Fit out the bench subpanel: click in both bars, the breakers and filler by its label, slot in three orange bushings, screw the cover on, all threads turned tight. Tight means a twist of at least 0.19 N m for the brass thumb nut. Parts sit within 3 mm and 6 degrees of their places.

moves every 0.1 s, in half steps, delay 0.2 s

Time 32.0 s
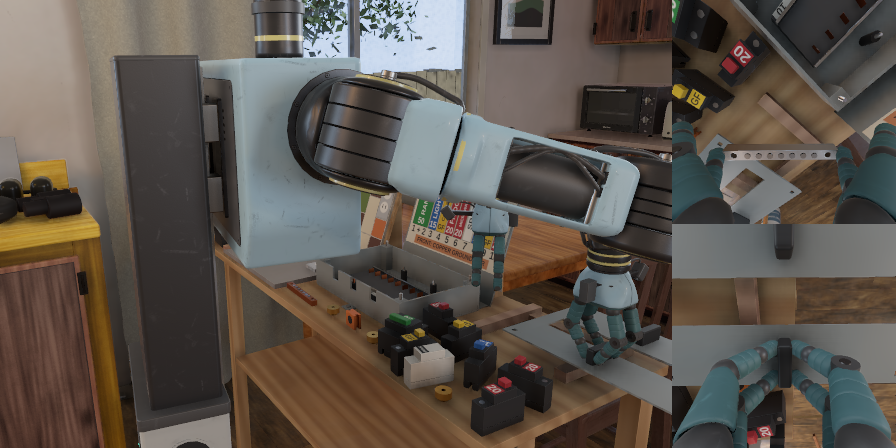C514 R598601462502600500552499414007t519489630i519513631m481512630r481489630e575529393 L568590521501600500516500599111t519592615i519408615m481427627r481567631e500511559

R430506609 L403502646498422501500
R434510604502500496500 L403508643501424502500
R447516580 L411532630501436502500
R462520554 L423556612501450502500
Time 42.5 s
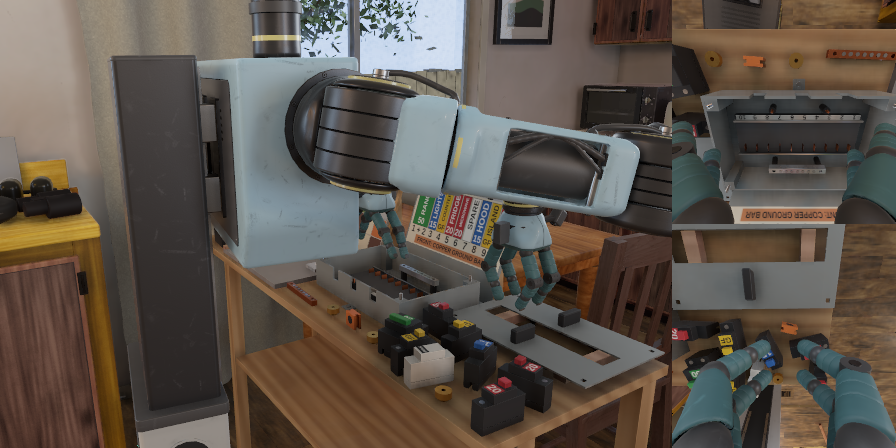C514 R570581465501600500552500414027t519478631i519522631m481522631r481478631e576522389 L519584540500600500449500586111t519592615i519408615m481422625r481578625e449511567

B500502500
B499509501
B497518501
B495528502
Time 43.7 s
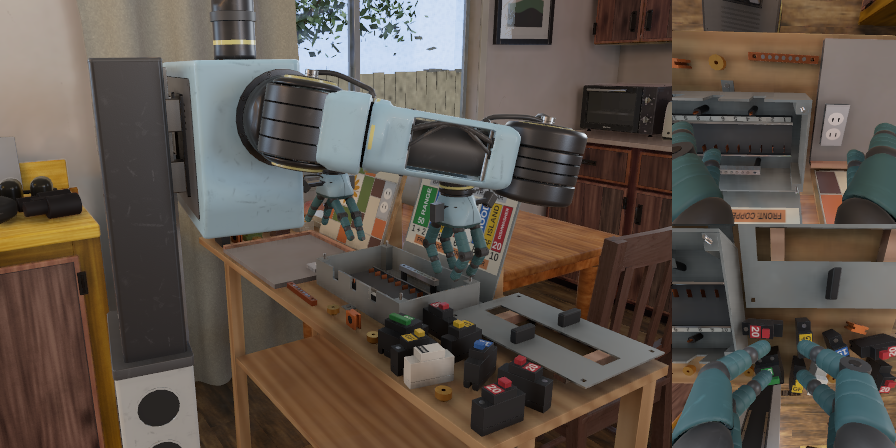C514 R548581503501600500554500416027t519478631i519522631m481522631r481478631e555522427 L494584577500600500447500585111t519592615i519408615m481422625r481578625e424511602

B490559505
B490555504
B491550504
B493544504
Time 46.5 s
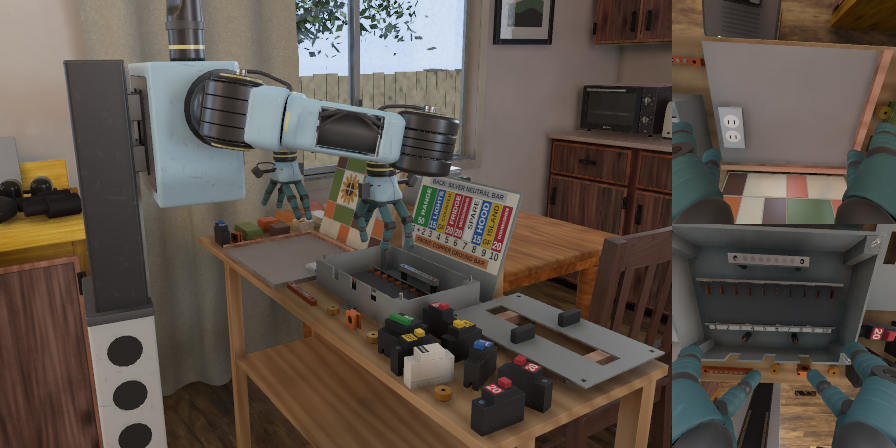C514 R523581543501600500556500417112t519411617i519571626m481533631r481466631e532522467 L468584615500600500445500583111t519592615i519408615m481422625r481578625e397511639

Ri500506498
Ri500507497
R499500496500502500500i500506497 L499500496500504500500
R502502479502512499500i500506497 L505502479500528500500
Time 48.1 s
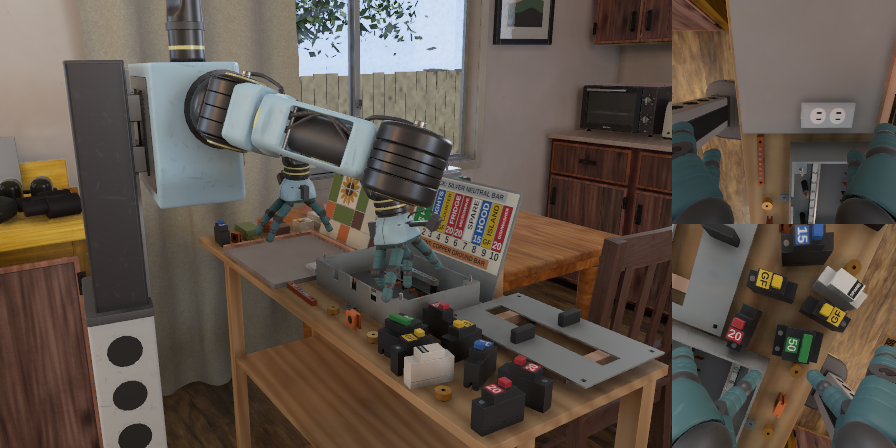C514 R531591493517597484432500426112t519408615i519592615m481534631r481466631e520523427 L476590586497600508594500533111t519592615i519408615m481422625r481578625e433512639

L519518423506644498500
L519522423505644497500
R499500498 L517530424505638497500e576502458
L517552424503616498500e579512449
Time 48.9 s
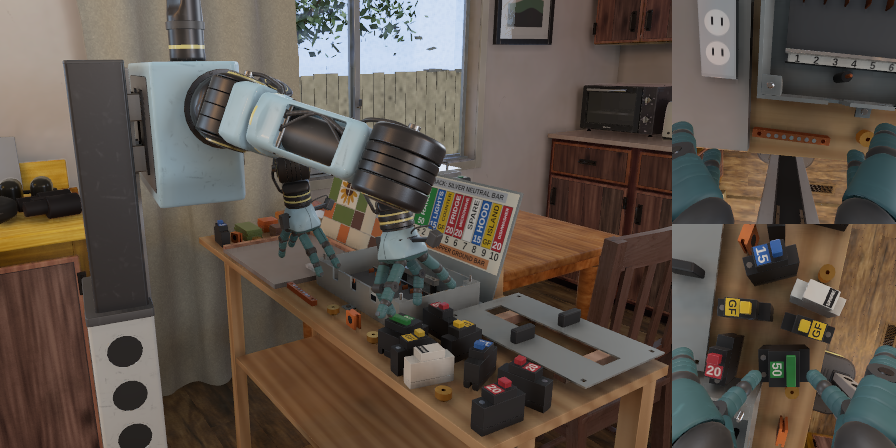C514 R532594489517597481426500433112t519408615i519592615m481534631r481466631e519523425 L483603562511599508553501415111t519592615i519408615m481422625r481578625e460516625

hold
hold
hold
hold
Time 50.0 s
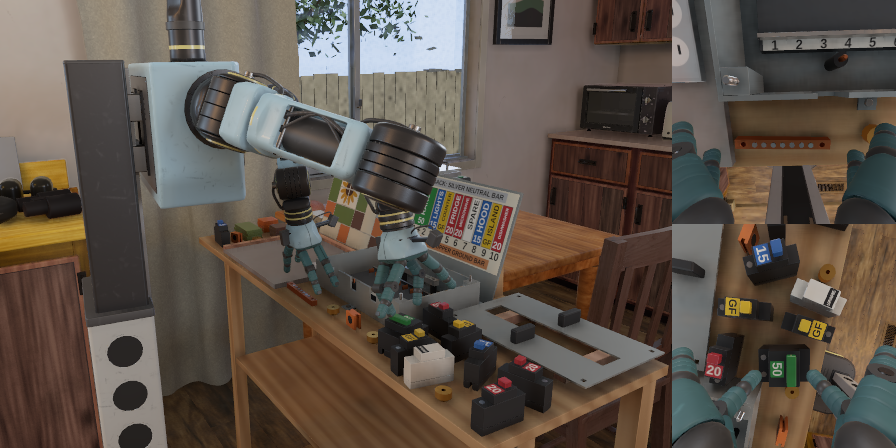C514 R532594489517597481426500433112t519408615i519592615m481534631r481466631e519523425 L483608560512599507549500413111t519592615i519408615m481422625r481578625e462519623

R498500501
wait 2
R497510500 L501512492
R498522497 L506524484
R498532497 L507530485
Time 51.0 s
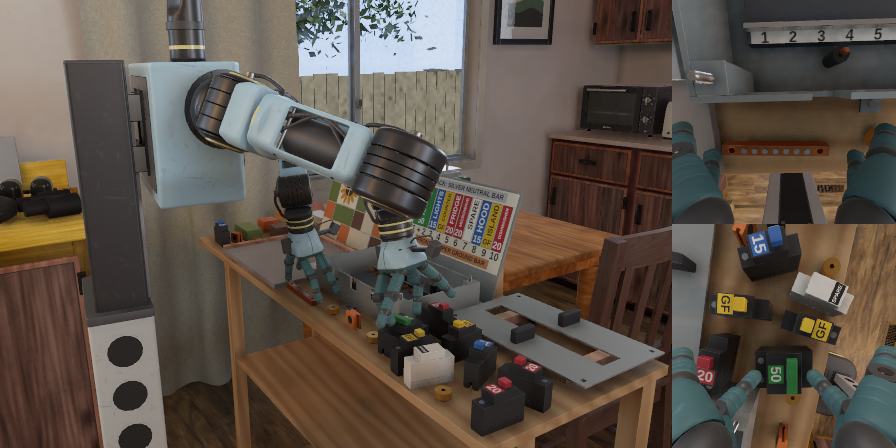C514 R532600489517597481426500433112t519408615i519592615m481534631r481466631e519526426 L485613558512599507549501413111t519592615i519408615m481422625r481578625e464523620

L511510477m500502502
L509508481m500505504
R497500500 L505504489m500509506
L499492498m500512508
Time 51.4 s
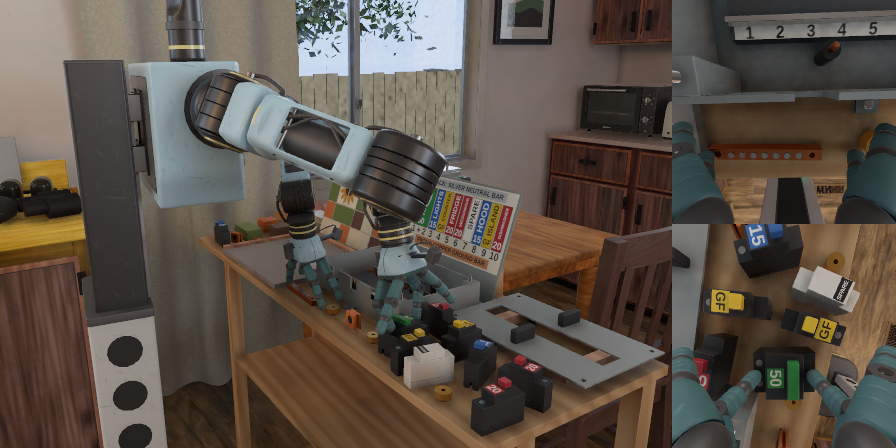C514 R532601489517597481426500433112t519408615i519592615m481534631r481466631e519526426 L486614555511599508549501413111t519592615i519408615m481416621r481578625e466524618

L496482505
L495482506
Lm500508505
L497494502m500506503
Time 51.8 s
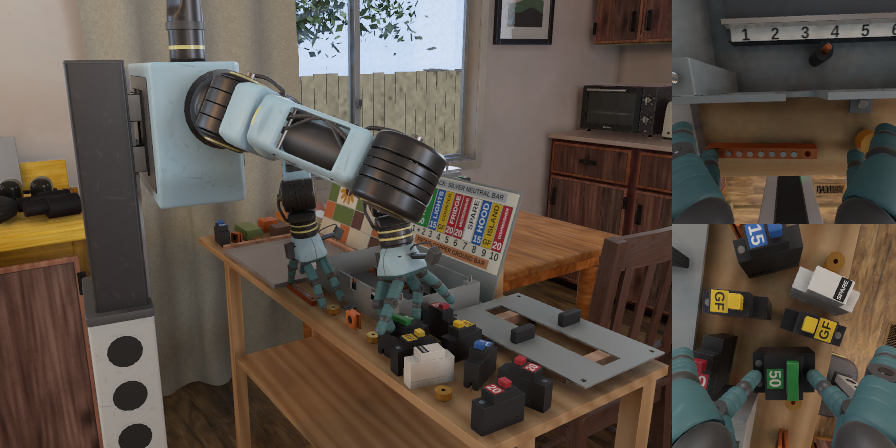C514 R532602489517597481426500433112t519408615i519592615m481534631r481466631e519526426 L486613555512599507549501413111t519592615i519408615m481423627r481578625e466524618

Lm500504502
hold
hold
Rm500492500r500508500
Rm500491502r500509502
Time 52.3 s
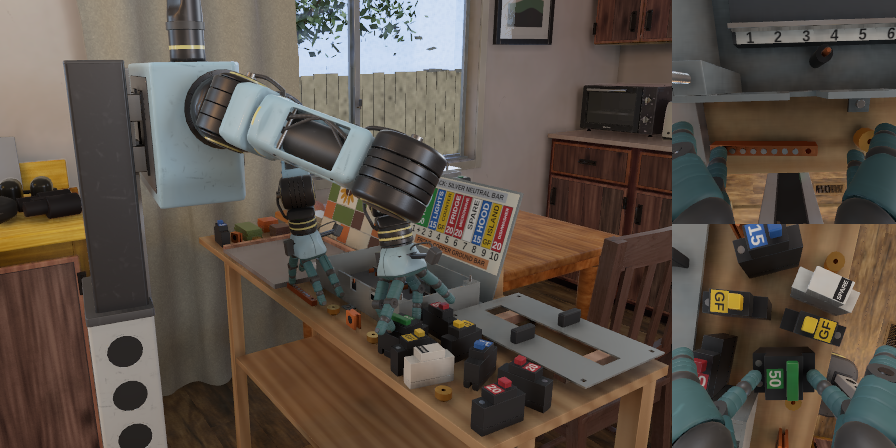C514 R532602489517597481426500433112t519408615i519592615m481534631r481466631e519526426 L486612555512599507549501413111t519592615i519408615m481427629r481578625e465523618

Rm500482496r500518496
Rm500482496r500518496
Rm500482495r500518495
Rm500482495r500518495
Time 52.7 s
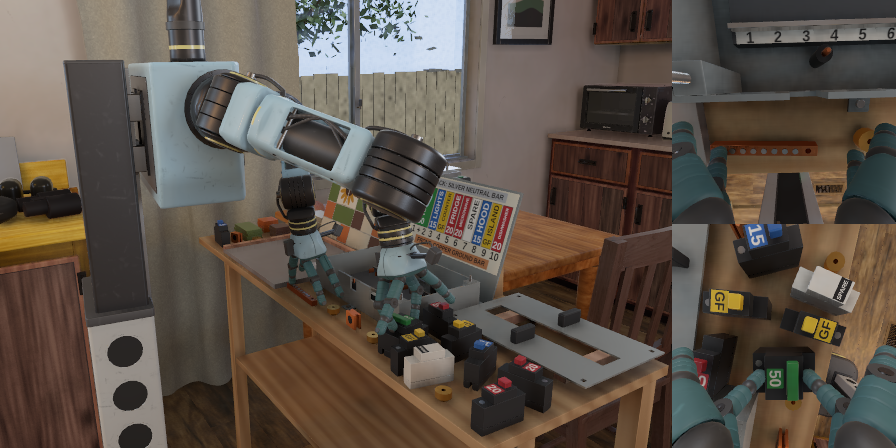C514 R532602489517597481426500433112t519408615i519592615m481527631r481473631e519526426 L486612555512599507549501413111t519592615i519408615m481427629r481578625e465523618

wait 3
L497484502
L497472502
L496472505
hold
hold
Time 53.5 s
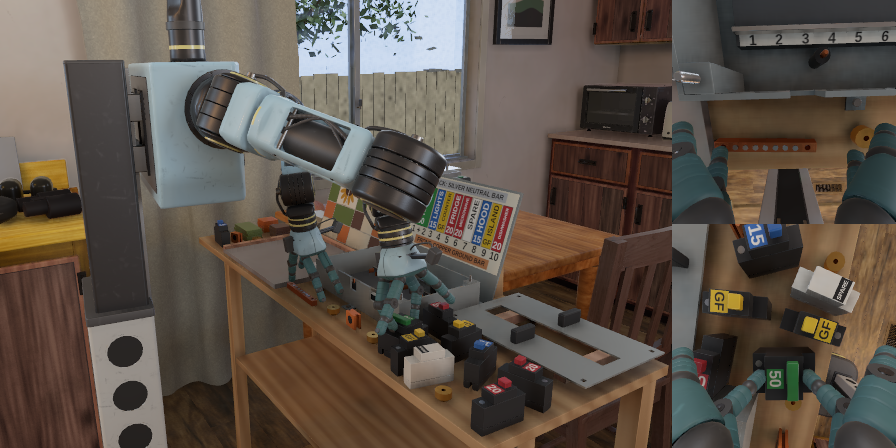C514 R532602489517597481426500433112t519408615i519592615m481527631r481473631e519526426 L486609556512599507549500413111t519592615i519408615m481429630r481578625e465522619

hold
hold
Lm500499500
Lm500495497
Lm500494496
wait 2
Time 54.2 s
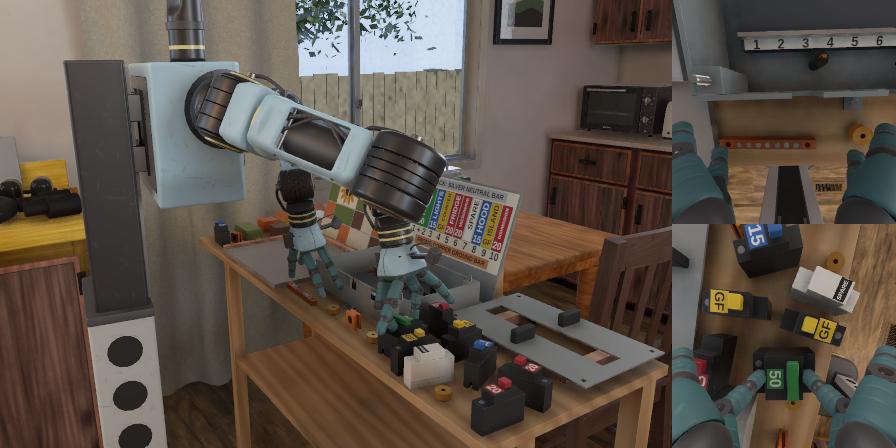C514 R532602489517597481426500433112t519408615i519592615m481527631r481473631e519526426 L486608556512599507549500413111t519592615i519408615m481427629r481578625e465521620

Lm500498499
Lm500499499
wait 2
L489492513
L483486524
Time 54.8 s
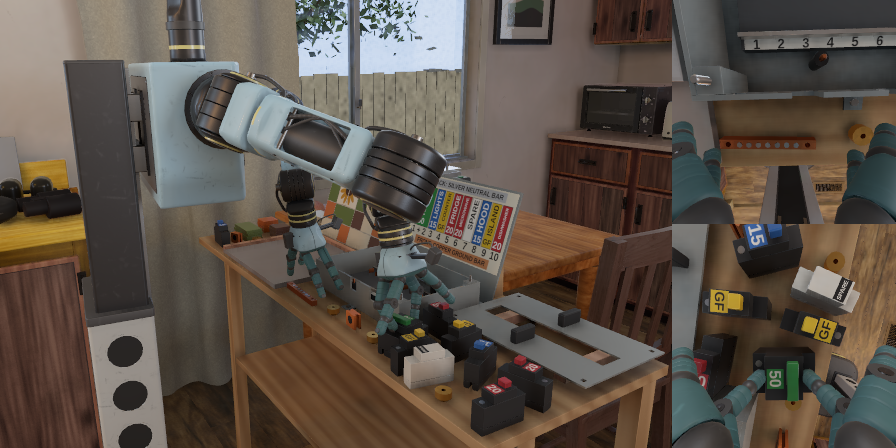C514 R532602489517597481426500433112t519408615i519592615m481527631r481473631e519526426 L486608556512599507549500413111t519592615i519408615m481422625r481578625e465521620

L481492528
L485504523
L490508514
hold
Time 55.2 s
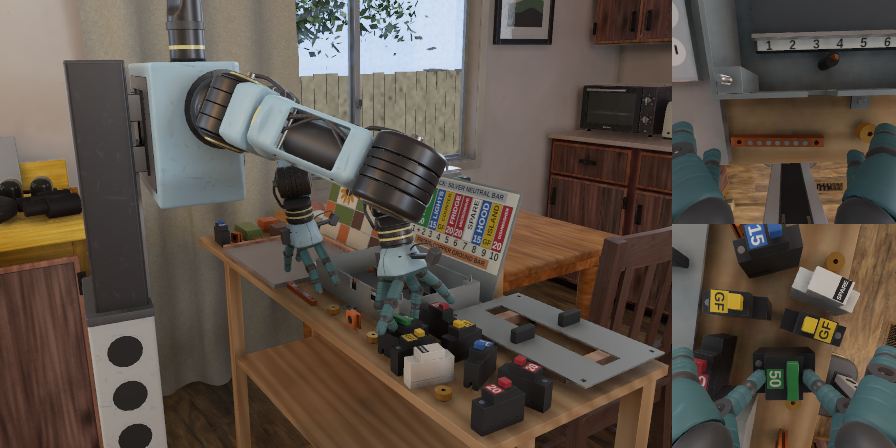C514 R532602489517597481426500433112t519408615i519592615m481527631r481473631e519526426 L484607559512599507549500413111t519592615i519408615m481422625r481578625e462520623

hold
L497500502
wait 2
L504512492e512502489
L508524484
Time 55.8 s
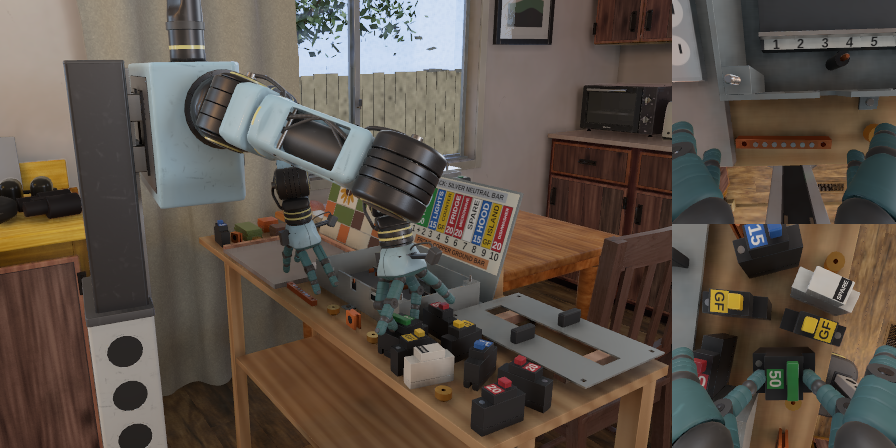C514 R532602489517597481426500433112t519408615i519592615m481527631r481473631e519526426 L483608560512599507549500413111t519592615i519408615m481422625r481578625e461520623

L508530484
L506528488
L505520489
L505514487
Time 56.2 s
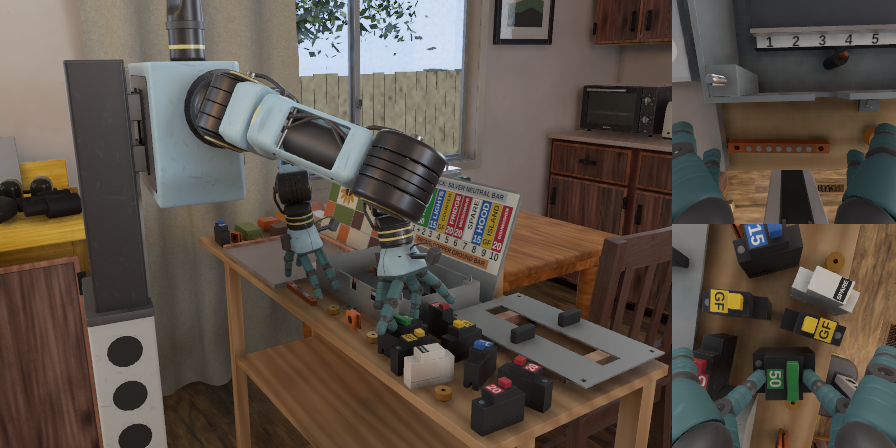C514 R532602489517597481426500433112t519408615i519592615m481527631r481473631e519526426 L484611559512599507549501413111t519592615i519408615m481422625r481578625e463522620

L509512481
L511510477m500501501
L509508481m500505504
L505504489m500509506
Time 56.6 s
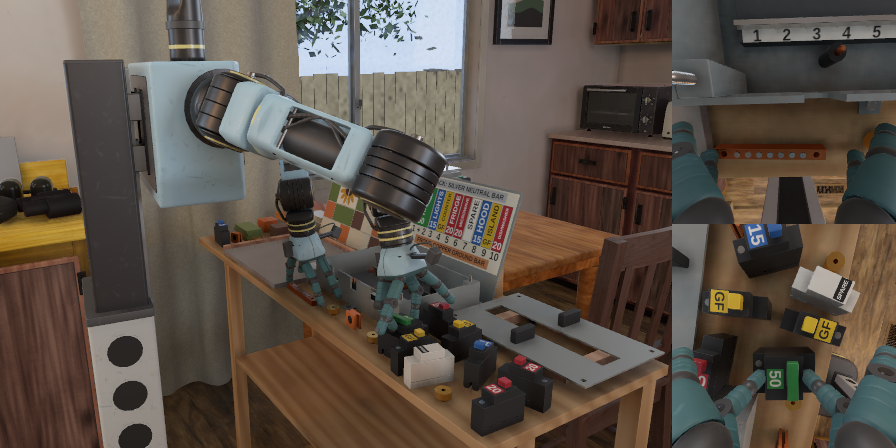C514 R532602489517597481426500433112t519408615i519592615m481527631r481473631e519526426 L485614557512599507549501413111t519592615i519408615m481419623r481578625e465524619

L499492498
L495482503
L495482506
hold
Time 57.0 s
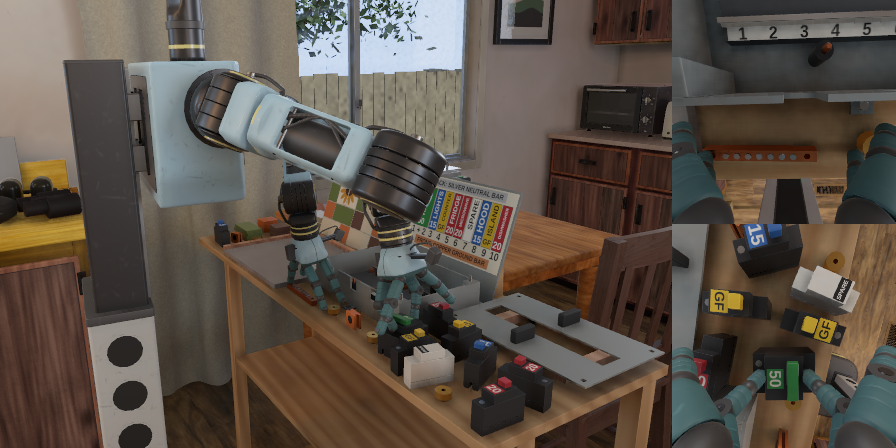C514 R532602489517597481426500433112t519408615i519592615m481527631r481473631e519526426 L487614555511599508549501413111t519592615i519408615m481416622r481578625e466524617

Lm500503502
L498496501
Lm500501501
hold
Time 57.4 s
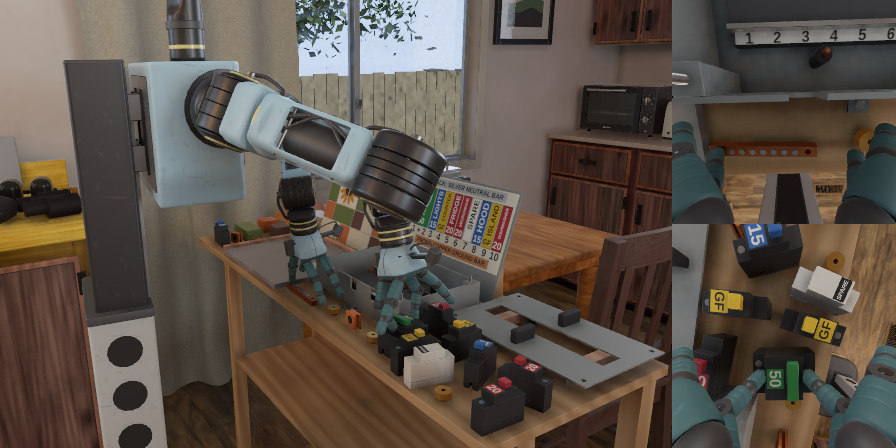C514 R532602489517597481426500433112t519408615i519592615m481527631r481473631e519526426 L486612555512599507549500413111t519592615i519408615m481425628r481578625e466523618

L497496500
L496484501
L495472503
L493472505
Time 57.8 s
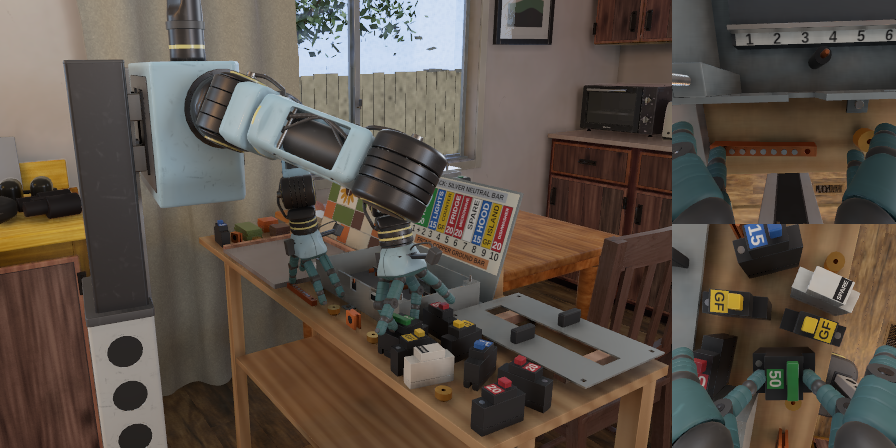C514 R532602489517597481426500433112t519408615i519592615m481527631r481473631e519526426 L486612555512599507549500413111t519592615i519408615m481426629r481578625e465523618

hold
hold
hold
hold
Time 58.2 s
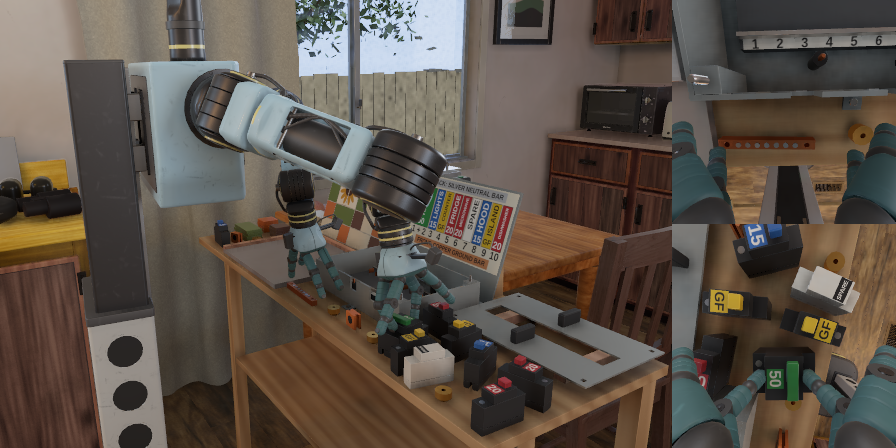C514 R532602489517597481426500433112t519408615i519592615m481527631r481473631e519526426 L486608556512599507549500413111t519592615i519408615m481426629r481578625e465521619

L490492514
L484488526
L482494530
L484504526
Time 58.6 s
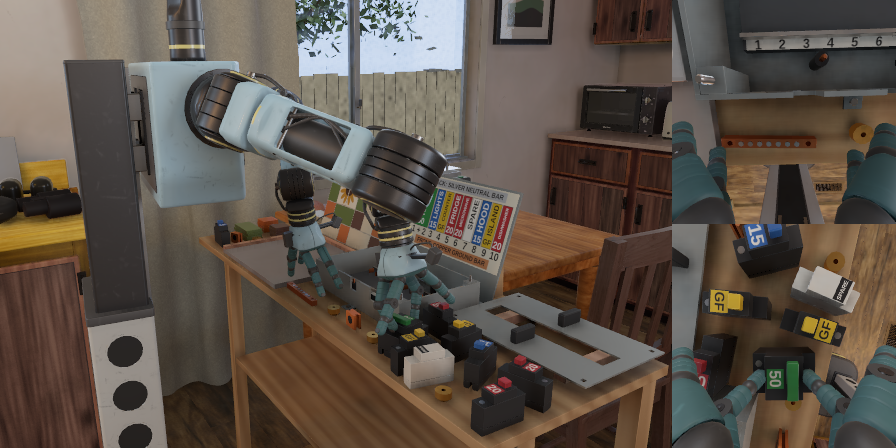C514 R532602489517597481426500433112t519408615i519592615m481527631r481473631e519526426 L485607557512599507549500413111t519592615i519408615m481426629r481578625e464521620

L492508516
hold
hold
L496500501
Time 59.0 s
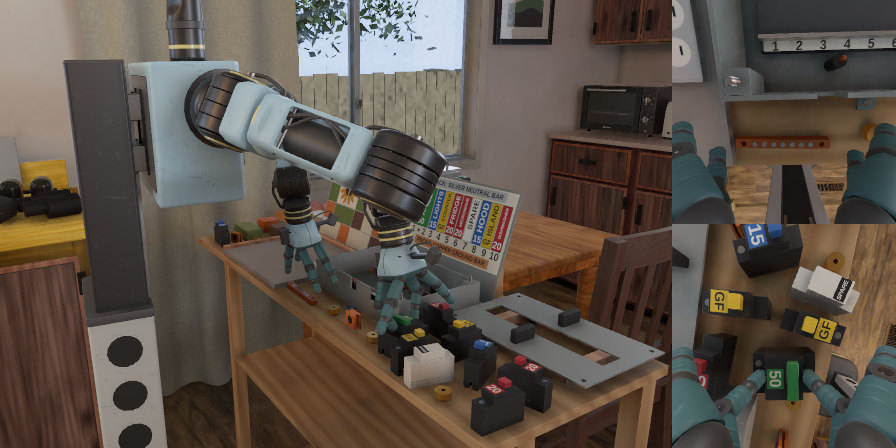C514 R532602489517597481426500433112t519408615i519592615m481527631r481473631e519526426 L483608560512599507549500413111t519592615i519408615m481426629r481578625e461520623

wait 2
L501510494
L505518489
L505524489
L504524492
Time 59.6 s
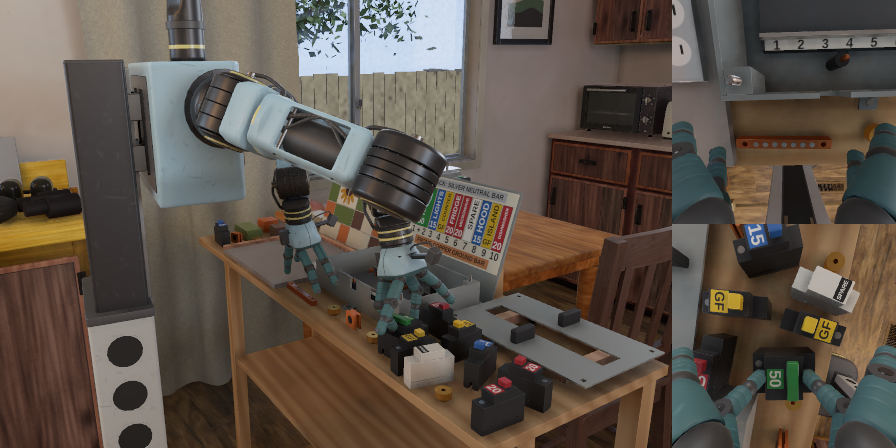C514 R532602489517597481426500433112t519408615i519592615m481527631r481473631e519526426 L483608560512599507549500413111t519592615i519408615m481426629r481578625e461520623

L503520490
L506514488
L509510481
L511510477e519506479
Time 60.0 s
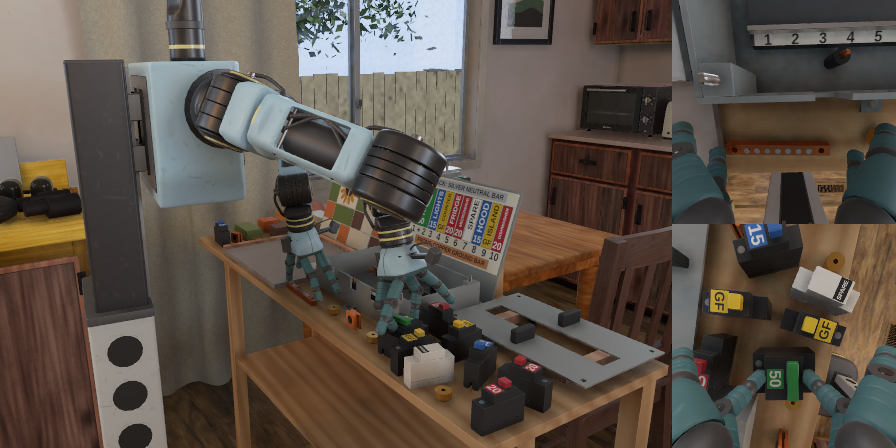C514 R532602489517597481426500433112t519408615i519592615m481527631r481473631e519526426 L484612559512599507549501413111t519592615i519408615m481426629r481578625e463523621

L509508481
L505504489
L499492498
L496480505m500507504
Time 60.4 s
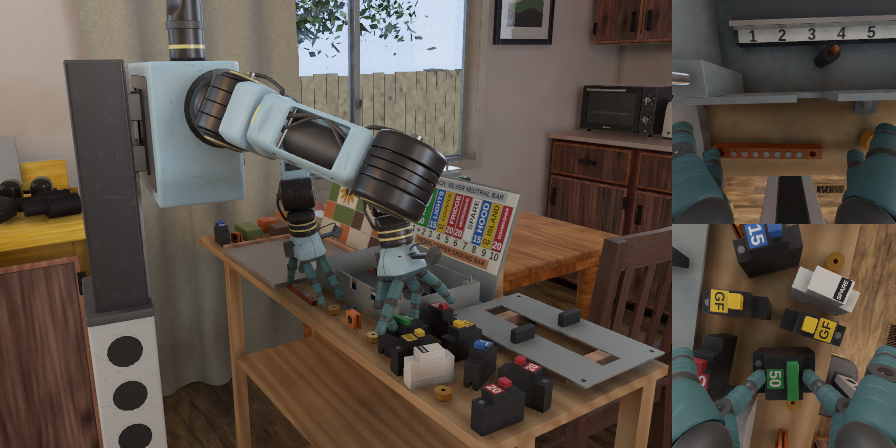C514 R532602489517597481426500433112t519408615i519592615m481527631r481473631e519526426 L486613556511599508549501413111t519592615i519408615m481421625r481578625e465524618

L495480506
Lm500504502
hold
hold
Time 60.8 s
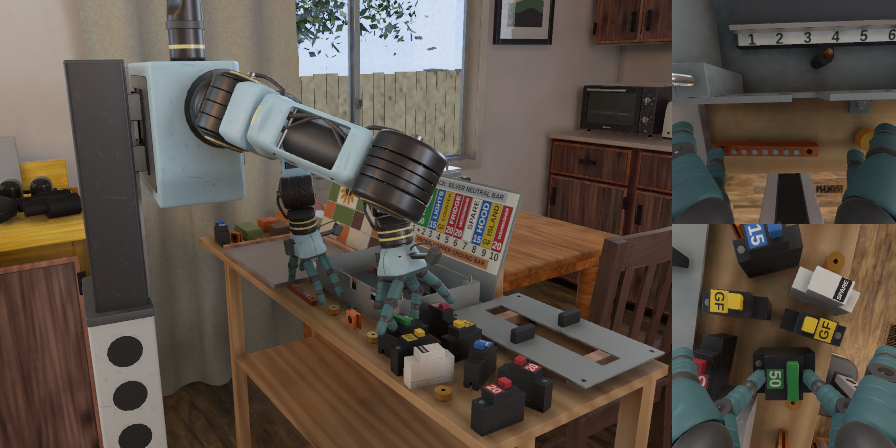C514 R532602489517597481426500433112t519408615i519592615m481527631r481473631e519526426 L486611556512599507549501413111t519592615i519408615m481426628r481578625e465522619

hold
L493500510
L487502519
L486502522
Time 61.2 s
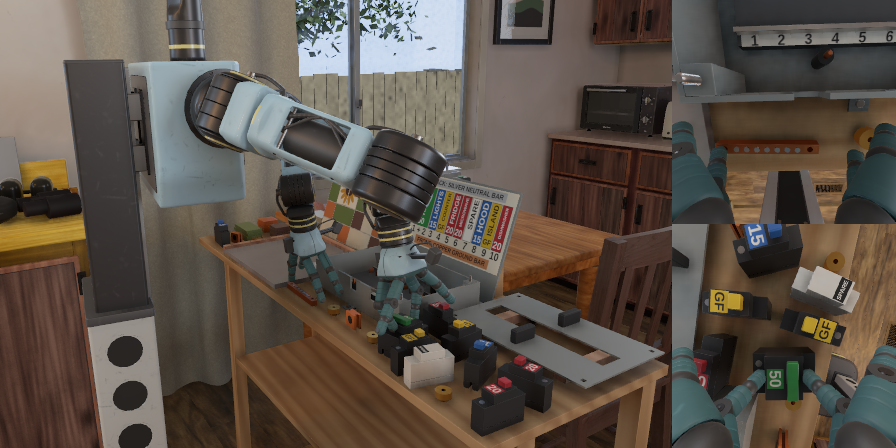C514 R532602489517597481426500433112t519408615i519592615m481527631r481473631e519526426 L486611556512599507549500413111t519592615i519408615m481427629r481578625e465522619

L490504517
L494506509
L496508505
L497508502
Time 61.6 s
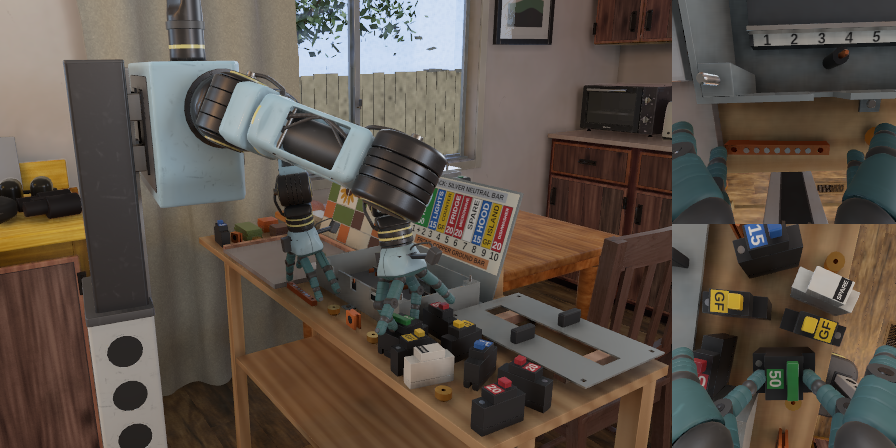C514 R532602489517597481426500433112t519408615i519592615m481527631r481473631e519526426 L484611559512599507549500413111t519592615i519408615m481427629r481578625e463522621

hold
hold
hold
L499502498
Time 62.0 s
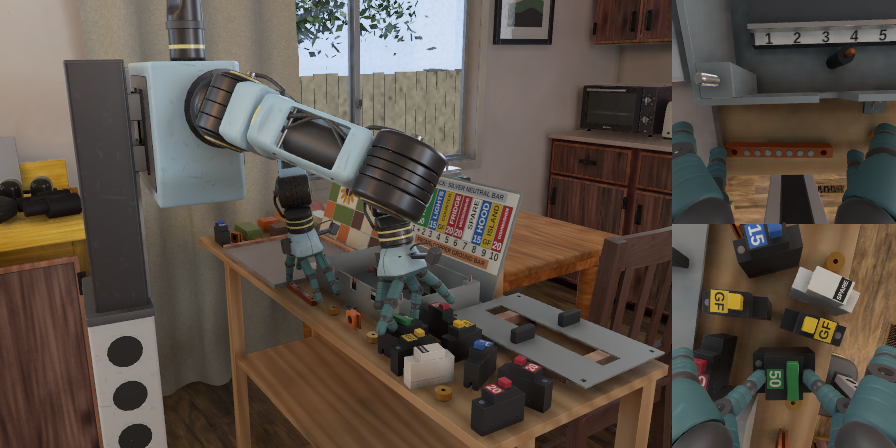C514 R532602489517597481426500433112t519408615i519592615m481527631r481473631e519526426 L484612559512599507549501413111t519592615i519408615m481427629r481578625e463522621

L501502494
L503502490
L505502489
L505500487
L507500485
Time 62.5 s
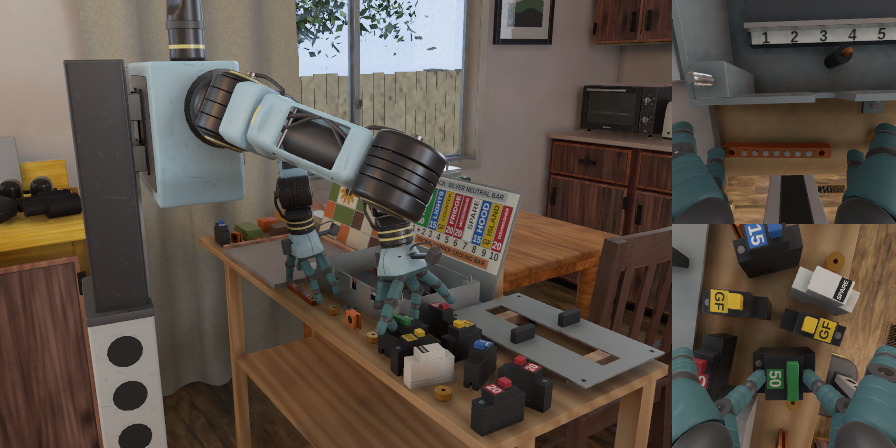C514 R532602489517597481426500433112t519408615i519592615m481527631r481473631e519526426 L484613559512599507549501413111t519592615i519408615m481425628r481578625e463523621

L507500485
L506500488
L503500490
hold
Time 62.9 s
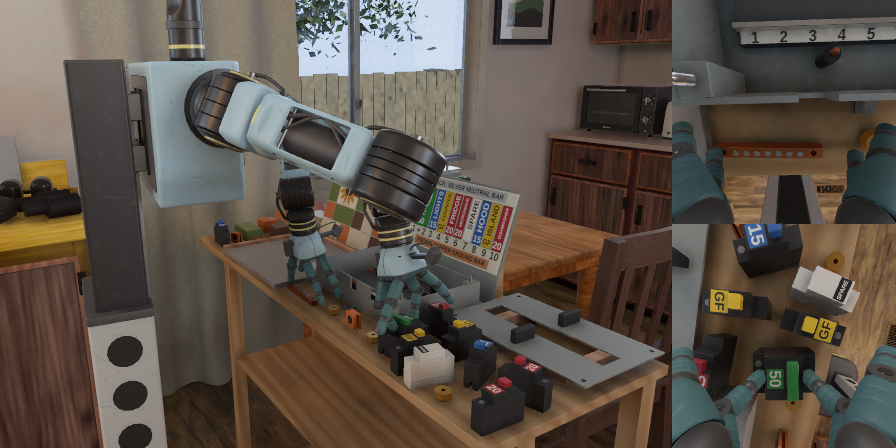C514 R532602489517597481426500433112t519408615i519592615m481527631r481473631e519526426 L486613556512599507549501413111t519592615i519408615m481424627r481578625e465523619

hold
hold
L498492501
L498484501
L495474506
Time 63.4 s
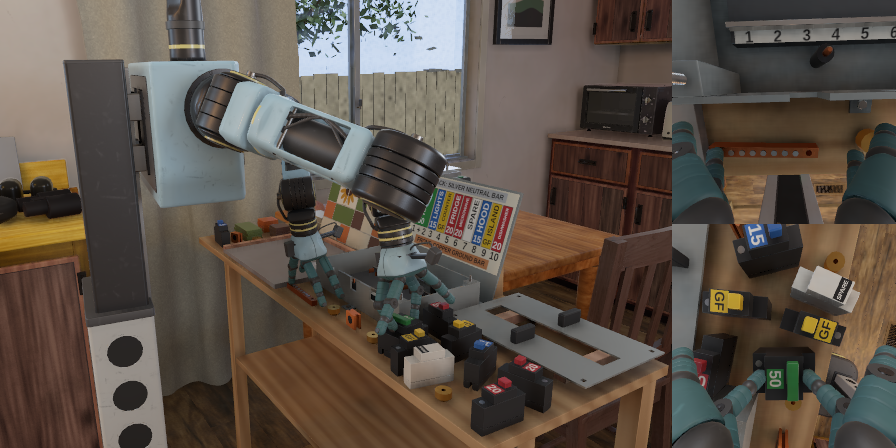C514 R532602489517597481426500433112t519408615i519592615m481527631r481473631e519526426 L486613555512599507549501413111t519592615i519408615m481424627r481578625e465524618

L490470510
L490478510
hold
hold
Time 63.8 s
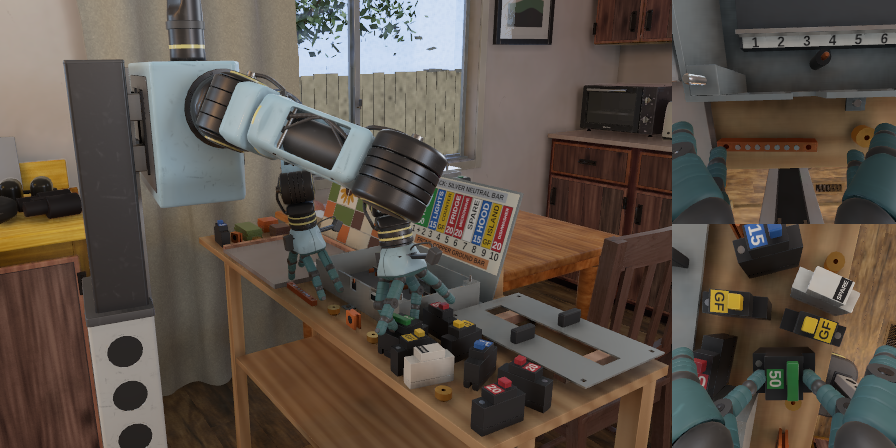C514 R532602489517597481426500433112t519408615i519592615m481527631r481473631e519526426 L485609556512599507549500413111t519592615i519408615m481427629r481578625e464521620

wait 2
L497498500t500491507i500509508m500504501r500490505
Lt500480514i500517512m500505502r500492504
Lt500480512m500519507r500483507
Lt500477510i500515509m500520506r500480507
